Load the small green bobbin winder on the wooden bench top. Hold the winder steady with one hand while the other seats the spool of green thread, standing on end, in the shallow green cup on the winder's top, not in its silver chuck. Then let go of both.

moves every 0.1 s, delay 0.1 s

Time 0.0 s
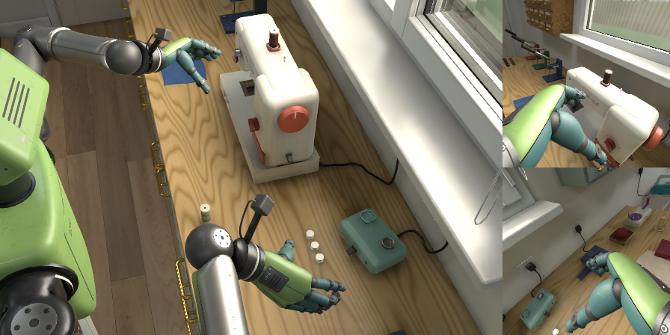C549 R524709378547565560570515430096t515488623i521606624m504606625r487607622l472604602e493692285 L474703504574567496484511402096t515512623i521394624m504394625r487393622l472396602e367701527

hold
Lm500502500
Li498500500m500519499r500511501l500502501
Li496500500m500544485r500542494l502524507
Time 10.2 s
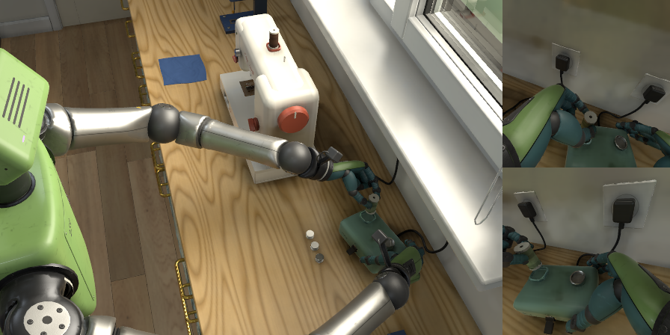C549 R577773427476572565594500535096t515487622i521606623m504606624r488604621l472601604e504720331 L568755450556565449433500426009t515470624i515436625m506455562r490457556l478459551e445729488

hold
hold
L498502499499500500500
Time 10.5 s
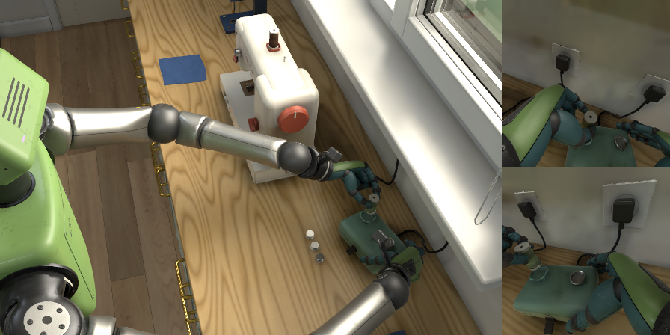C549 R577773427476572565594500535096t515487622i521606623m504606624r488604621l472601604e504720331 L568756450556565450433500426009t515470624i515436625m506455562r490457556l478459551e445729488

L497503498498500500500
L498504498
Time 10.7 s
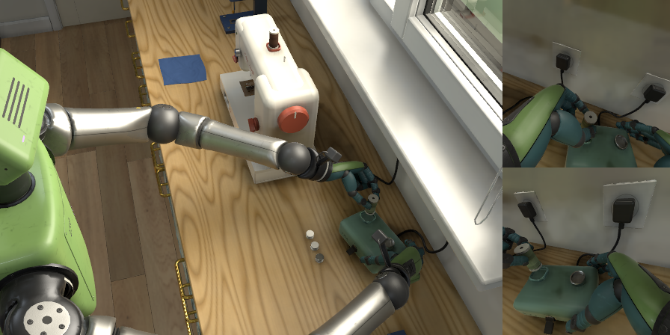C549 R577773427476572565594500535096t515487622i521606623m504606624r488604621l472601604e504720331 L568756450556565449433499426009t515470624i515436625m506455562r490457556l478459551e444730488

L499505498499500500500
L499506498
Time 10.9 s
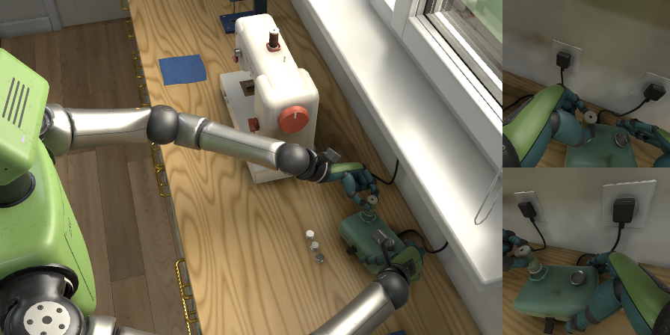C549 R577773427476572565594500535096t515487622i521606623m504606624r488604621l472601604e504720331 L567757449556564448433499426009t515470624i515436625m506455562r490457556l478459551e444731488

Rt500505501r500497501 L499506499
L500505500
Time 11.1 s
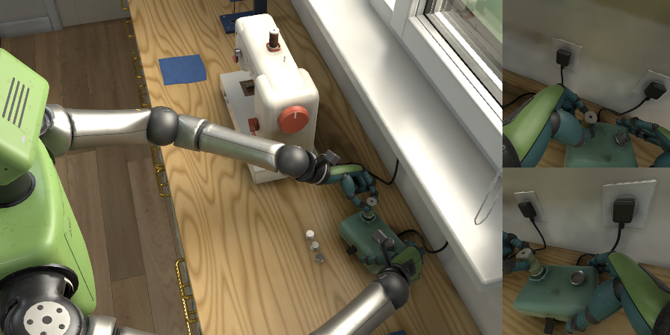C549 R577773427476572565594500535096t515487622i521606623m504606624r488604621l472601604e504720331 L567759449556564448433499426009t515470624i515436625m506455562r490457556l478459551e444732488

L500504500
L500504500
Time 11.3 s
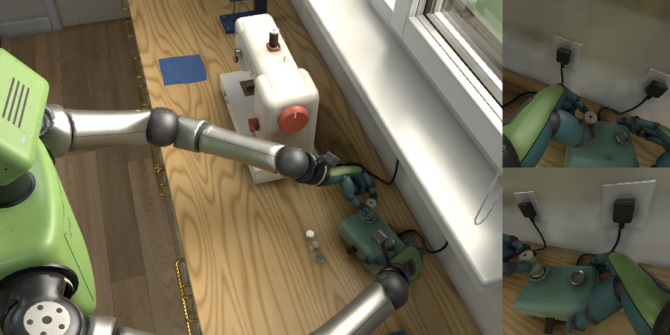C549 R577773427476572565594500535096t515489623i521607623m504606624r487604621l472601604e504720331 L567759449556564448433499426009t515470624i515436625m506455562r490457556l478459551e444732487

L500504500
Rt499503501i499495502r501496501 L500503500
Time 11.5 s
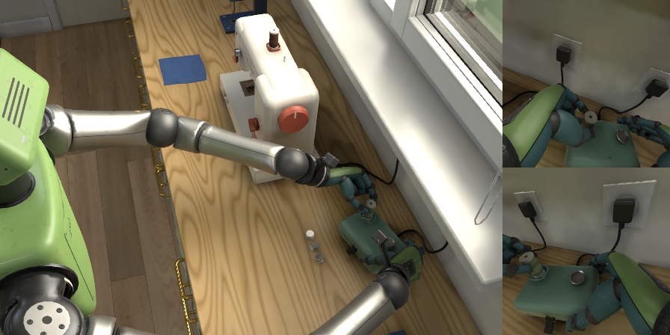C549 R577773427476572565594499535096t515489623i521607623m504606624r487604621l472601604e504720331 L567760449556564448433499426009t515470624i515436625m506455562r490457556l478459551e444732487

hold
hold
L501501501t500496499i500503499
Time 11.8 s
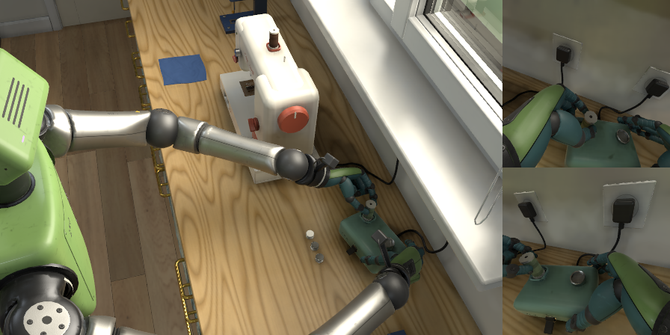C549 R577773427476572565594499535096t515487622i521607623m504606624r487604622l472601604e504720331 L567760449556564448433499426009t515470624i515436625m506455562r490457556l478459551e443733487

Ri499495501r501498500 L501500501t499500500i500499500
Lt500501500
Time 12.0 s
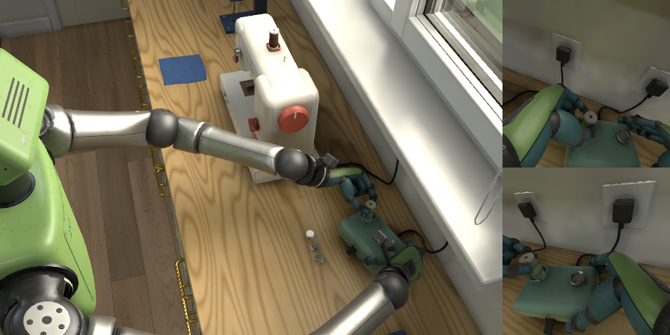C549 R577773427476572565594499535096t515486622i521607624m504606624r488603622l472601604e504720331 L567760449556564448433499426010t516470624i515435625m506455562r490457556l478459551e444732487

L500500500t499502500i500498500
Rt499507502i499498501r500497501 Lt500502500i500498500
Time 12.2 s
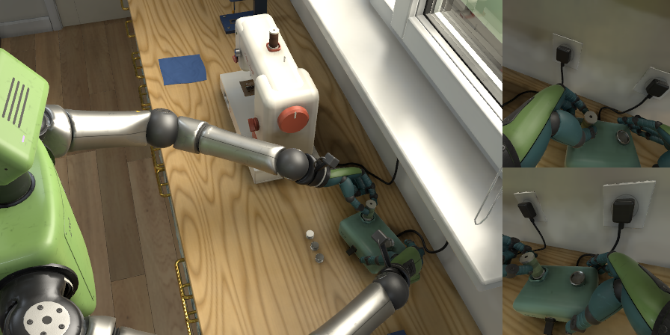C549 R577773427476572565594499535096t515486622i521605624m504606624r488603621l472601604e504720331 L567760449556564448433499426011t516471624i515434625m506455562r490457556l478459551e444732487

L500498500t500503500i500497500
L500494501t500509500i500491500m500501504r500502504l500500502
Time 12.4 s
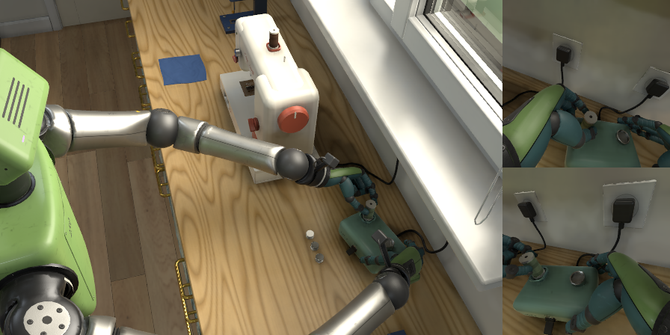C549 R577773427476572565594500535096t515486622i521606624m504606624r488604621l472601604e504720331 L567760449556564448433499426013t515472624i515433625m506455562r490457556l478459551e444732487

L499489501t500514500i500486501m500502507l500501503
L496483501t500516500i500485501m500501508r500502507l501502506
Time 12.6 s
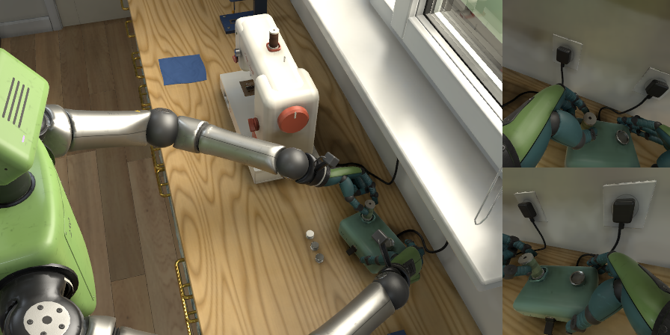C549 R577773427476572565594499535096t515486622i521607624m504606624r487603622l472601604e504720331 L567759449556564448433498426020t515477624i515428625m506456564r490458557l478459552e443732488

Ri499495501r501498500 L492478501i500491500m500501507r500500504
L482477500m500500505r500500504l500500503e491493517
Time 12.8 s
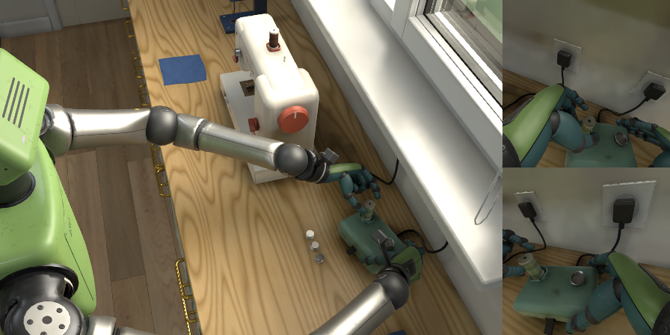C549 R577773427476572565594499535096t515486622i521607624m504606624r487603622l472601604e504720331 L566756449556564448433499426031t515485625i515420626m506457569r490459560l478460554e443731489

L471478499i500499500r500500502l500500502e484495522
L464482497m500499502r500500502e480500522
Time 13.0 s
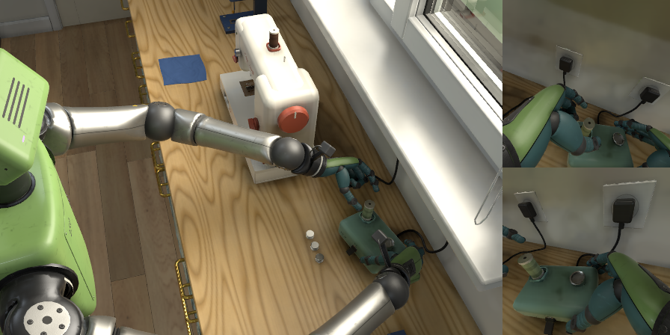C549 R577773427476572565594500535096t515486622i521605624m504606624r488604621l472601604e504720331 L561749449557564448433499426038t515490624i515416625m506457573r490459563l478460557e439729495

L463487496r500500502e479502519
Ri499498501r500496501 L468490497l501500501
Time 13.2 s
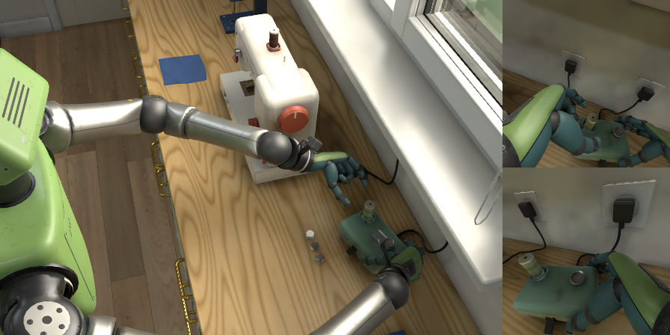C549 R577773427476572565594500535096t515487622i521605624m504606624r488604621l472601604e504720331 L555746449557564448433499425039t515491624i515416626m506457574r490459564l478461558e437730497

L473492498r500501501
L481495498r500501501
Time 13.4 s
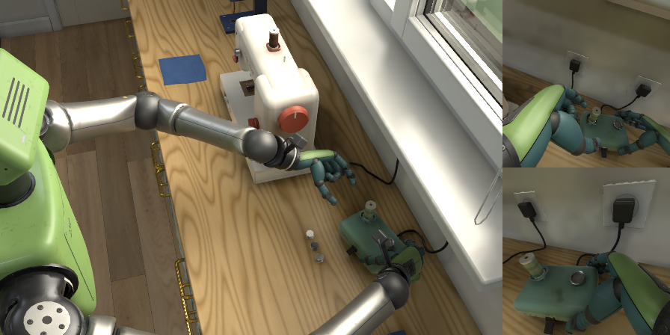C549 R577773427476572565594500535096t515487622i521606624m504606624r488604621l472601604e504720331 L548744448557564448433499425040t515491624i515416626m506456574r490459565l478461559e433730500

L488496499l500500501
L494498499
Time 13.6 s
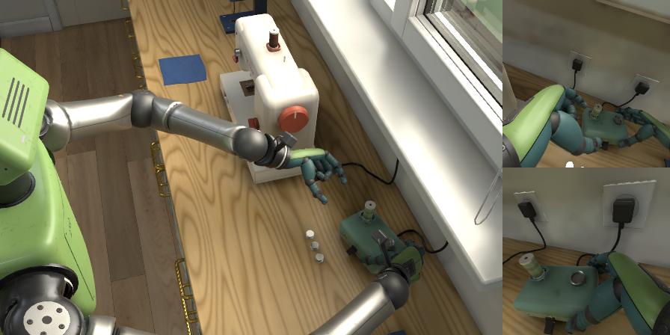C549 R577773427476572565594500535096t515487622i521607623m504606624r487604621l472601604e504720331 L542743448557564448433499425040t515491624i515416626m506456574r490460566l479461559e430730503

hold
hold
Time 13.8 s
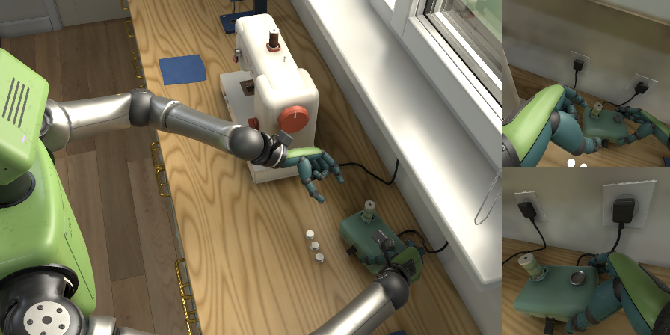C549 R577773427476572565594500535096t515487622i521607623m504606624r487604621l472601604e504720331 L541742448556564448433499426040t515491624i515416626m506456574r490460566l479461560e429731503

hold
R500500500t500503501i499498501r500499500
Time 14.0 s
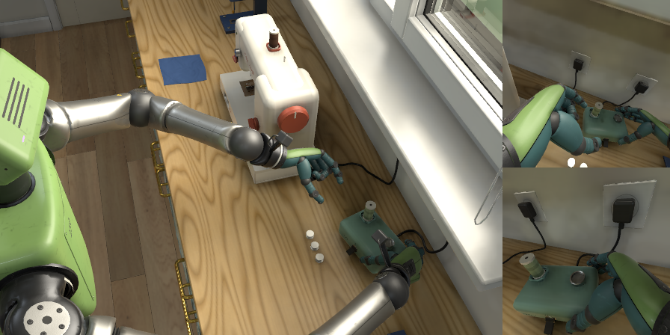C549 R577773427476572565594500535096t515487622i521607623m504606624r487604621l472601604e504720331 L541742448556564448433499426040t515491624i515416626m506456574r490460566l479461560e429731503

R500499500t500499500i500499500r500499500
Ri500500499m500501500r500501500
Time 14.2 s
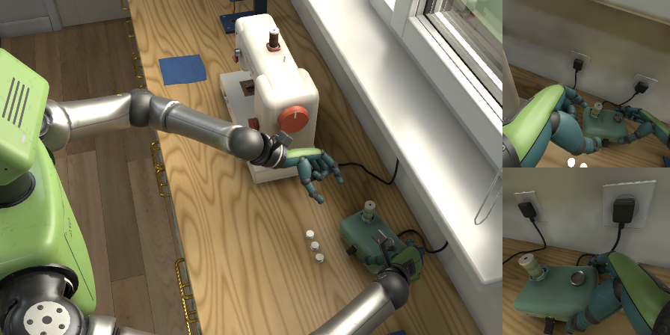C549 R577773427476572565594500535096t515486622i521608623m504606624r487604621l472601604e504720331 L541742448556564448433499426040t515491624i515416626m506456574r490460566l479461560e429731503

Rt500499500i500501499m500502500r500502500l500502499
R501499500i500503498m500503499r500503500
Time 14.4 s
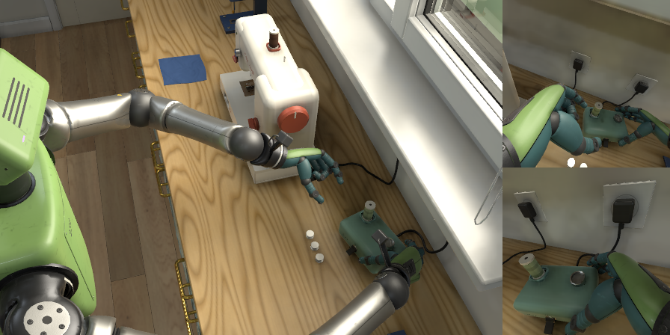C549 R577773427476572565594500535096t515483621i521607623m504607624r487605621l473602604e504720331 L541742448556564448433499426040t515491624i515416626m506456574r490460566l479461560e429731503

R501498499t500499500i500504498m500504499r500503500l500503498
R502495496t500494496i500509495m500508496r500508496l500507495
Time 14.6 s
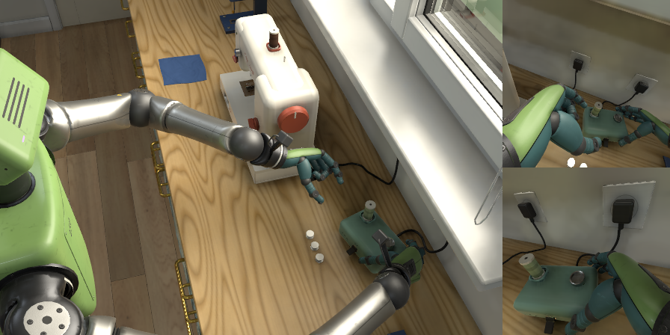C549 R577773426476572565594500535096t515483621i521609622m504608624r487607621l472603603e504720331 L541742448556564448433499426040t515491624i515416626m506456574r490460566l479461560e429731503

R503492493t500489493i500514491m500511493r501509495l500512491
R504487488t502489493i500513491m500510493r501512492
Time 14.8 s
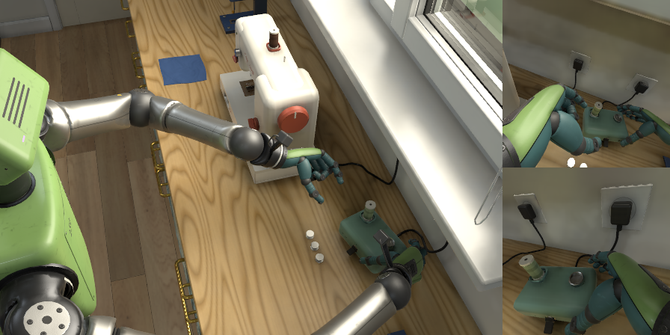C549 R578771425476572565594500535096t515478619i521617618m504615621r487612618l473607601e504719330 L541742448556564448433499426040t515491624i515416626m506456574r490460566l479461560e429731503

R505483483t500494496i500507495
R507476477t500499498i500500499
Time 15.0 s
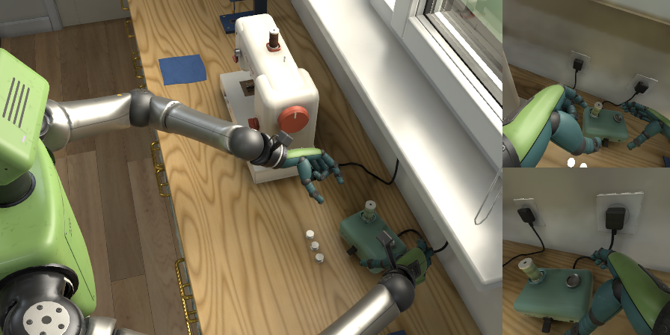C549 R578769423476572565594500535096t516473615i521623613m504620617r488618615l473612597e504718328 L541742448556564448433499426040t515491624i515416626m506456574r490460566l479461560e429731503

R506472473i500497503l499504497
R500472469
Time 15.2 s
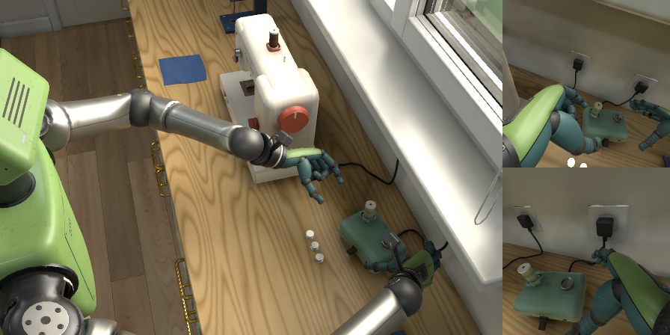C549 R580763417476572565594500535096t515473615i521623613m504621616r488621613l473613596e505716324 L542742448556564448433499426040t515491624i515416626m506456574r490460566l479461560e429731503

R494474469i500498502l499504496
R491479473e495484467 L500499500
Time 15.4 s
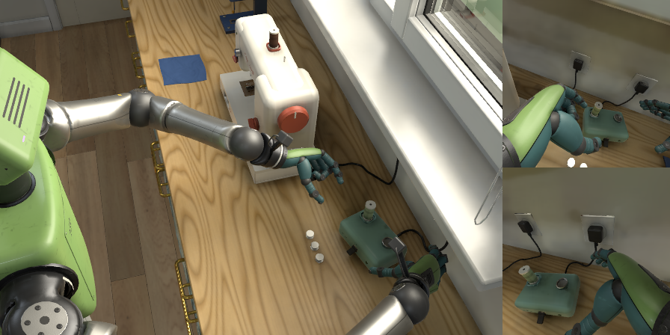C549 R579756409476572565594499535096t515474615i521621615m504621616r488621613l472616594e504711313 L541742448556564448433499426040t515491624i515416626m506456574r490460566l479461560e429731503

R491484478t500499500
R494488484
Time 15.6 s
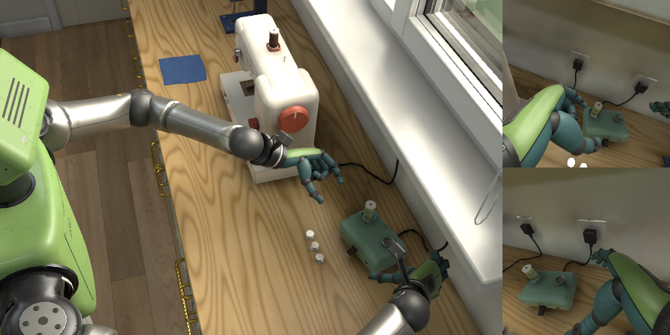C549 R577752404476572565594499535096t515474615i521620615m504621616r488621613l472615594e503708307 L542742448556564448433499426040t515491624i515416626m506456574r490460566l479461560e429730503

R496493490
R498496496
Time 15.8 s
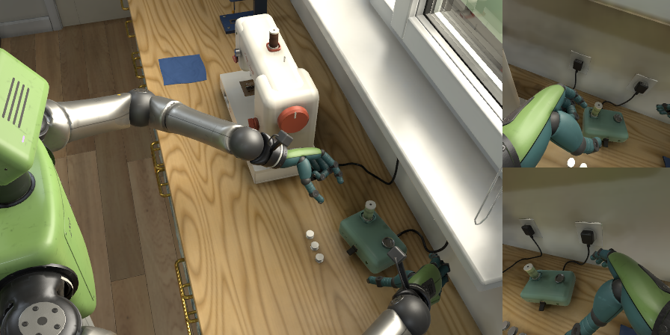C549 R576751402476572565594500535096t515473615i521620615m504621616r488621613l472615594e502707305 L541742448556564448433499426040t515491624i515416626m506456574r490460566l479461560e429730503

hold
R500500500
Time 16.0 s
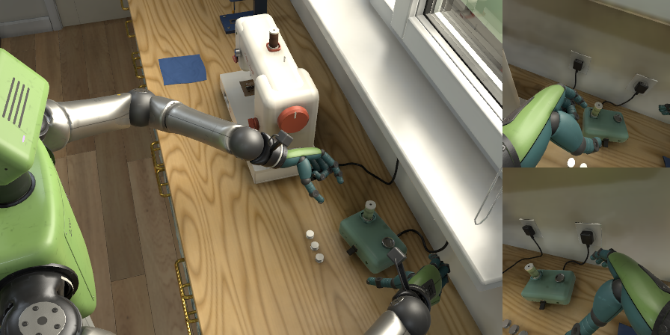C549 R576750401476572565594500535096t515473615i521620615m504621616r488621613l472615594e502707304 L541742448556564448433499426040t515491624i515416626m506456574r490460566l479461560e429730503

R500500500
hold
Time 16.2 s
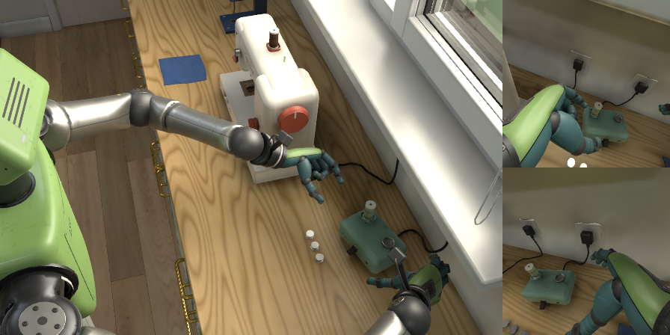C549 R576750401476572565594500535096t515473615i521620615m504621616r488621613l472615594e502707304 L541742448556564448433499426040t515491624i515416626m506456574r490460566l479461560e429730503

hold
hold
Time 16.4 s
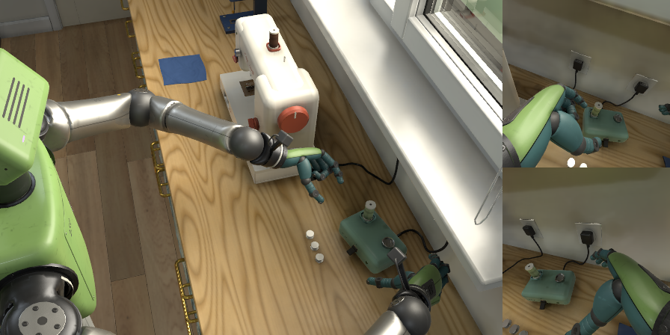C549 R576750401476572565594500535096t515473615i521620615m504621616r488621613l472615594e502707304 L542742448556564448433499426040t515491624i515416626m506456574r490460566l479461560e429730503

hold
hold
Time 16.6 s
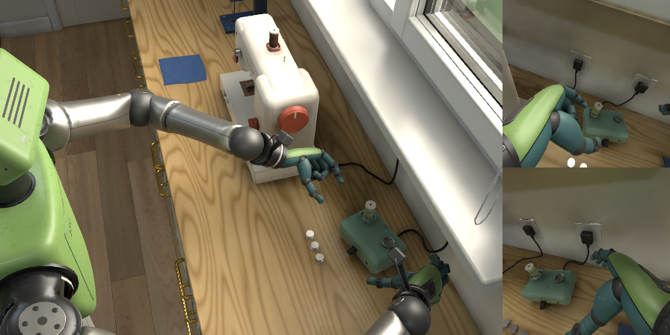C549 R576750401476572565594500535096t515473615i521620615m504621616r488621613l472615594e502707304 L542742448556564448433499426040t515491624i515416626m506456574r490460566l479461560e429730503

done
